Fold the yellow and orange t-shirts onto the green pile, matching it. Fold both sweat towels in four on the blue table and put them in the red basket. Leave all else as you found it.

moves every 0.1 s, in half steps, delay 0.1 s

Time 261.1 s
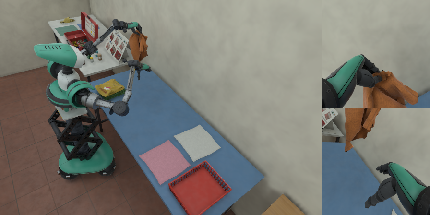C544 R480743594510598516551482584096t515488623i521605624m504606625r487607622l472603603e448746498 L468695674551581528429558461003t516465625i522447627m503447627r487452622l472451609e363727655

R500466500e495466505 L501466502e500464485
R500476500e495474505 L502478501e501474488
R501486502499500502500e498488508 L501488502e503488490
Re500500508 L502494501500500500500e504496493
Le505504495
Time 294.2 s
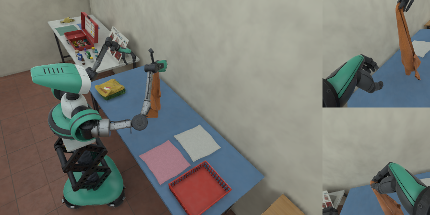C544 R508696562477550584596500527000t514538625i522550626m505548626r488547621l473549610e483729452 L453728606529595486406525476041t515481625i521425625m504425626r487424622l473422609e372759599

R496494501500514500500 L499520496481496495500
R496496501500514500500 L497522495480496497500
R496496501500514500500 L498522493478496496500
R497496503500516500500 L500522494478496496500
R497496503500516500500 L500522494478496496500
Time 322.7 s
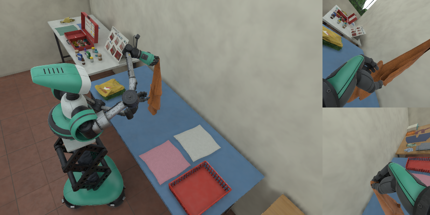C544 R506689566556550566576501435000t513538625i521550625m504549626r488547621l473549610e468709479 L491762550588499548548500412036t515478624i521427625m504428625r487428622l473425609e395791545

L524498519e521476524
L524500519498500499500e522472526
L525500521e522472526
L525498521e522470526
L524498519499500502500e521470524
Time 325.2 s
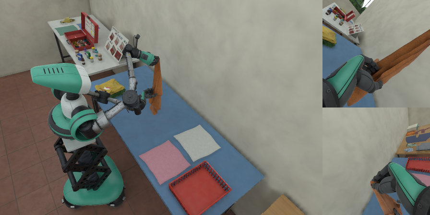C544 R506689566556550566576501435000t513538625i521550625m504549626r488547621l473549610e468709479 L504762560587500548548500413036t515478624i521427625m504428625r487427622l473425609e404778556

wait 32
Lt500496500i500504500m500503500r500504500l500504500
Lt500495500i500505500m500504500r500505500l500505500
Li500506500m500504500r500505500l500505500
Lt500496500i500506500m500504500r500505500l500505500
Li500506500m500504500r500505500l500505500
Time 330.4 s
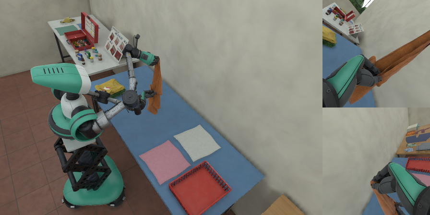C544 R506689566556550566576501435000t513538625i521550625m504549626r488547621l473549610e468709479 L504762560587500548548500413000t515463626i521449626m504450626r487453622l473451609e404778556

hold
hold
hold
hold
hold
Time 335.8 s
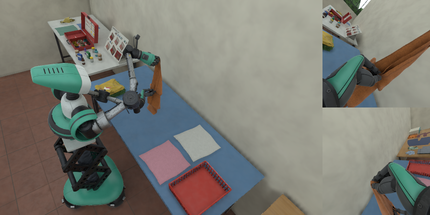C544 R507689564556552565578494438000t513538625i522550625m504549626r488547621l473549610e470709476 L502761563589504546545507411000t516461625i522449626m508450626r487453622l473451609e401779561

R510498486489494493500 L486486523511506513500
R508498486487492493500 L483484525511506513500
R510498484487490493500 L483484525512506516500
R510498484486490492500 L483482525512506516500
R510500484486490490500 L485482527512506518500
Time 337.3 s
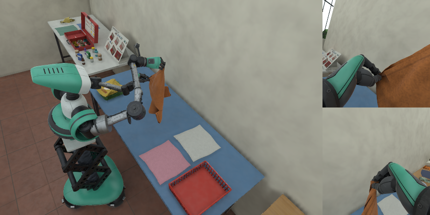C544 R515691552553563557584454472000t513538625i522550626m504549626r488547621l473549610e479712455 L490746584588534534511554417000t516461625i522449626m508450626r487453622l473451609e380768591

R510512486480486489500 L484464531517510523500e468460535
R508512486480488489500 L484460529517510523500e471460532
R508514486480488489500 L485460527517510523500e472464528
R507514487483486487500 L485460527517510523500e472462526
R507516487483486487500 L487460526517510523500
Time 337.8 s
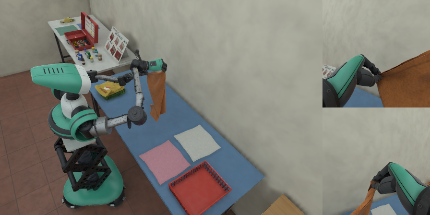C544 R518695548554566552581442490000t513539625i522550626m504549626r488547621l473549610e481714447 L486737591582547533492566426000t516461625i522449626m508450626r487453622l473451609e373758599

R507516489482488489500 L488460524517510521500
R504516491482488489500 L488460524515510521500
R504516491482488489500 L488462522515508521500
R504516493484488490500 L491462520513508520500
R504516493486488492500 L491462518514508518500
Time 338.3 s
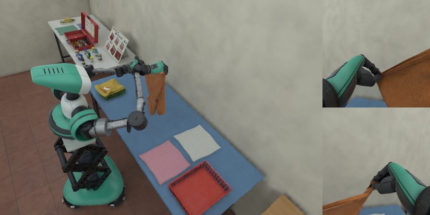C544 R520700545555569547574433510000t513539625i522550626m504549626r488547621l473549610e481716441 L482727598574558534471573438000t517461625i522449626m508450626r487453622l473451609e368749603

R502516494486490492500 L492464516514508518500
R501516496486490490500 L494466515514508518500e490466508
R501516496486490490500 L494466515512508518500e492466506
R501516496486490492500 L494468513510506515500e497470503
R499516498487492493500 L495470511510506515500
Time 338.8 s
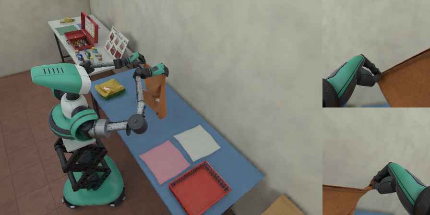C544 R520704544557570544568430524000t514539625i522550626m504549626r488547621l473549610e482718437 L481719601568565536457574448000t517461625i522449626m508450626r487453622l473451609e366742604

R501514496489492493500 L495470511510506515500
R501514498489492493500e498496485 L496470509511506513500
R501514498489492493500e497494487 L496470509509506513500
R498512499489492493500e499500489 L496470507509506513500
R499514498489494493500 L496474507509506513500
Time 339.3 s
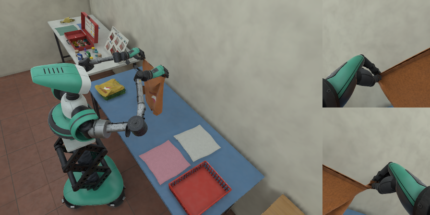C544 R520707544558570541561429535000t514539625i522550626m504549626r488547621l473549610e481718433 L479712604561569538446572457000t517461625i522449626m508450626r487453622l473451609e366736605

R500508500493496496500 L499484504
Ri496476487
hold
hold
hold
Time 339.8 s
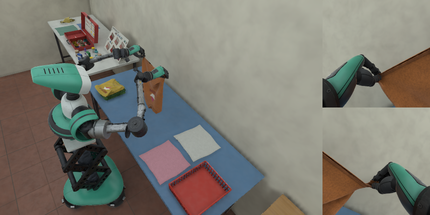C544 R520709544559571539559429539000t514539625i522550626m504549626r488547621l473549610e481718433 L479709605559571539442571460000t517461625i522449626m508450626r487453622l473451609e367734605

hold
hold
hold
hold
hold
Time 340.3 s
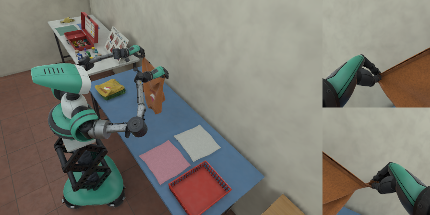C544 R520709544559571539559429539000t514539625i522550626m504549626r488547621l473549610e481718433 L479709605559571539442571460000t517461625i522449626m508450626r487453622l473451609e367735605

hold
hold
hold
hold
hold
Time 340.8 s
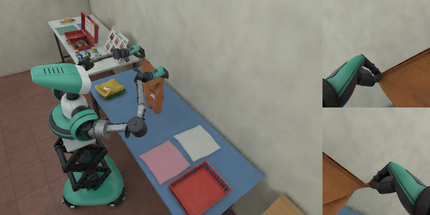C544 R520709544559571539559429539000t514539625i522550626m504549626r488547621l473549610e481718433 L479709605559571539442571460000t517461625i522449626m508450626r487453622l473451609e367735605

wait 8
R493500496 L503498505499502502500
R485500496497502503500 L508498508499504504500
R481498495 L512498509498506506500
R480498497497502505500 L514500508498506506500
R480500497497502505500 L514498508499506504500
R478500498497502505500 L514498508499506504500
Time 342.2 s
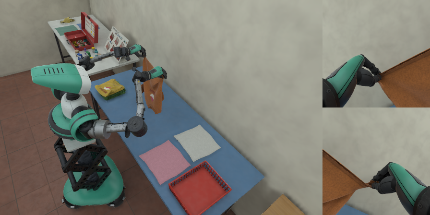C544 R516709543557573537561432540000t514539625i522550626m504549626r488547621l473549610e481717434 L482709606558573536437568462000t517461625i522449626m508450626r487453622l473451609e369734604

R478500496497504505500 L516498510497508505500
R476498498497504505500 L516498508497508505500
R473498499497502505500 L518500509498508506500
R471498499497502505500 L518500509498508508500
R471498499496504507500 L520498509498508508500
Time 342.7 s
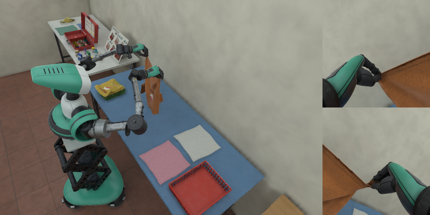C544 R510709543554577534565436540000t514539625i522550626m504549626r488547621l473549610e481715436 L486709609556577531432564465000t517461625i522449626m508451626r487453622l473451609e372732603

R471500499496504507500 L521498508498508508500
R471500501494504507500 L523498508498510508500
R468500502494504509500 L523500508496510507500e517484492
R468498502496504509500 L522498510496510507500
R467498501496504507500 L523498508498510508500
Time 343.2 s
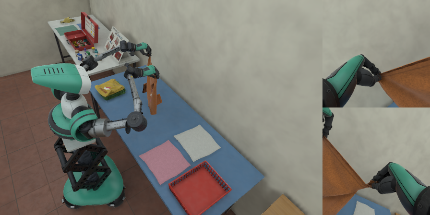C544 R502709543550582529572443540000t514539625i522550626m504549626r488547621l473549610e480712440 L493709611552582524424557469000t517461625i522449626m508451626r487453622l473451609e377729601

R468500502496504507500 L523502506498510508500
R468498504496504509500 L523500506496510507500
R468498504494504509500 L523498506496510509500
R468500504494504507500 L523498506497510510500
R470500504496504507500 L524498504498508508500
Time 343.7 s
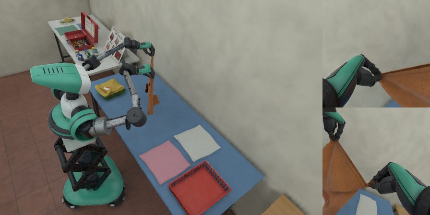C544 R493710543545586523577449539000t514539625i522550626m504549626r488547621l473549610e479709445 L499710612547587517417550475000t517461625i522449626m508451626r487453622l473451609e384726597

R470500504496504507500 L522498504498508506500
R470498503496504507500e491484518 L522498504498508506500
R470498504496504507500e490482514 L520498503497508505500
R474498505496502507500e492486516 L520500503497508505500
R476498506497502505500 L518496503498508506500
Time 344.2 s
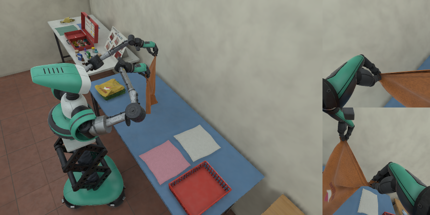C544 R487710544540589520581455538000t514539625i522550626m504549626r488547621l473549610e477705450 L504710613543589512413545479000t517461625i522449626m508451626r487453622l473451609e391722592

R476500504497502505500 L518498501498506506500
R476500504497504505500 L516500500498506506500
R478498505497504505500 L516500500498506506500
R480498507497502505500 L515498500498506506500
R480500507 L515496500499504504500
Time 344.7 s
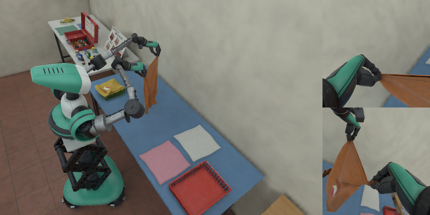C544 R481710546537592516584460537000t514539625i522550626m504549626r488547621l473549610e475703455 L508710613539592508410540484000t517461625i522449626m508451626r487453622l473451609e398717585

R482500506497502503500 L513498499499504504500
R487500501
L502500499
hold
hold
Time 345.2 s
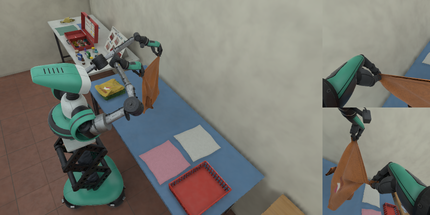C544 R478710547535593515585462537000t514539625i522550626m504549626r488547621l473549610e474703457 L510710613537593506408537486000t517461625i522449626m508451626r487453622l473451609e401714580

R500498500
B500500499
B501502491
B503506478
B506510462
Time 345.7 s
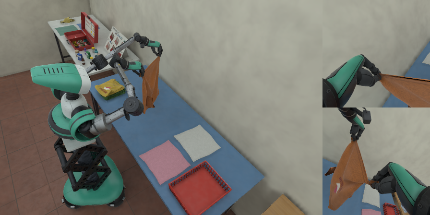C544 R479710545535593514586462535000t514539625i522550626m504549626r488547621l473549610e474703456 L513710610537593505408538488000t517461625i522449626m508451626r487453622l473451609e404714581

B508513449
B509515437
B511517429
B512518424
B512519423
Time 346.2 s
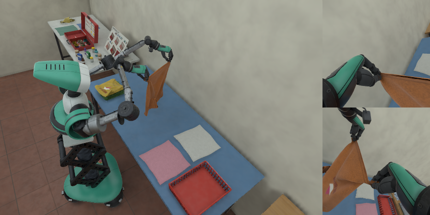C544 R489710532537593506591462518000t514539625i522550626m504549626r488547621l473549610e465703444 L535710589538593498408538506000t517461625i522449626m508451626r487453622l473451609e425714581

B511518425
B510517430
B509514439
B507512451
B505509466
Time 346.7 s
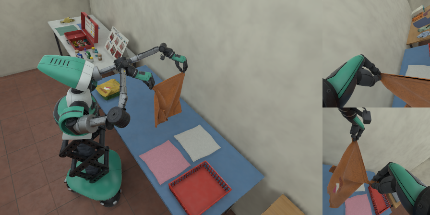C544 R498710512538593497592462495000t514539625i522551626m504549626r488547621l473549610e454703433 L556710557536593489412537529000t517461625i522449626m508451625r487453622l473451609e446714576

B503505481
hold
hold
B500500500
hold
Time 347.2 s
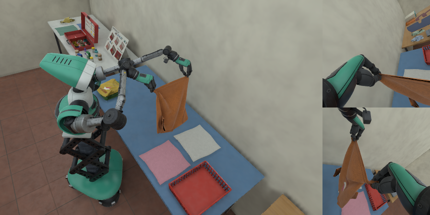C544 R499710508537593496592462491000t514539625i522551626m504549626r488547621l473549610e452703432 L560710550535593487413537533000t517461625i522449626m508451625r487453622l473451609e449714575

hold
hold
hold
hold
hold
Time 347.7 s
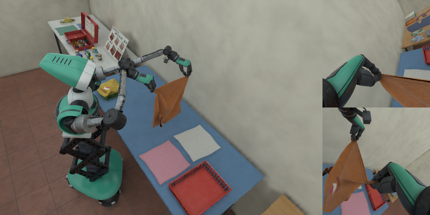C544 R499710508537593495592462491000t514539625i522551626m504549626r488547621l473549610e452703432 L560710550535593487413538533000t517461625i522449626m508451625r487453622l473451609e449714575

hold
hold
hold
hold
hold
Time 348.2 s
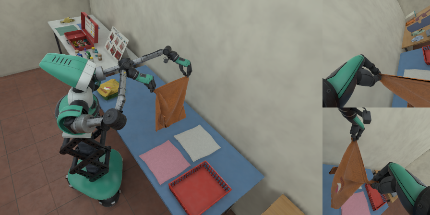C544 R499710508537593495592462491000t514539625i522551626m504549626r488547621l473549610e452703432 L560710550535593487413538533000t517461625i522449626m508451625r487453622l473451609e449714575

hold
hold
hold
hold
hold
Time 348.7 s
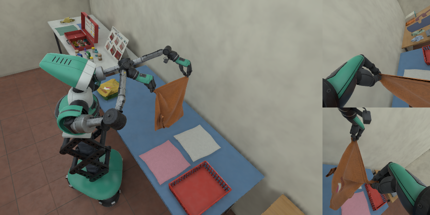C544 R499710508537593495592462491000t514539625i522551626m504549626r488547621l473549610e452703432 L560710550535593487413538533000t517461625i522449626m508451625r487453622l473451609e449714575

hold
hold
hold
hold
hold
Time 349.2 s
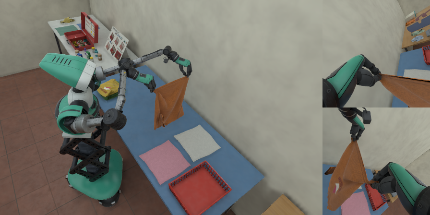C544 R499710508537593495592462491000t514539625i522551626m504549626r488547621l473549610e452703432 L560710550535593487413538533000t517461625i522449626m508451625r487453622l473451609e449714575

hold
hold
hold
hold
hold
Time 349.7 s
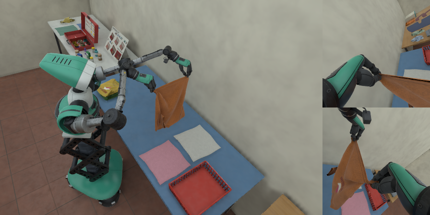C544 R499710508537593495592462491000t514539625i522551626m504549626r488547621l473549610e452703432 L560710550535593487413538533000t517461625i522449626m508451625r487453622l473451609e449714575

hold
hold
hold
hold
hold
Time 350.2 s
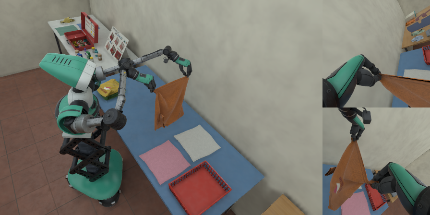C544 R499710508537593495592462491000t514539625i522551626m504549626r488547621l473549610e452703432 L560710550535593487413538533000t517461625i522449626m508451625r487453622l473451609e449714575

hold
hold
hold
hold
hold
